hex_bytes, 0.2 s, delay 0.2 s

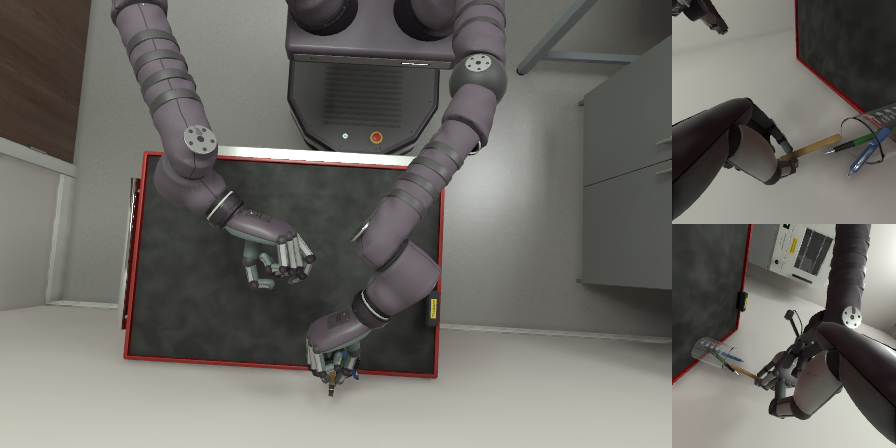R -95 776 -39, 19 31 -93, 98 -4 19, 9, tips 16 24 121, 16 61 122, 7 35 80, -9 32 70, -22 32 62. L -14 812 -191, -6 47 -88, 100 0 -6, 0, tips 16 -29 140, 15 -50 140, 7 -36 73, -9 -34 64, -22 -33 57. Camera 1011, -1 100 9, 100 1 0

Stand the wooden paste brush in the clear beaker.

800800800800800800EB48008008008008008008008008008008008008008008008F57F885C8087FF7D6FFF800800800800800800800800800800800800800800800
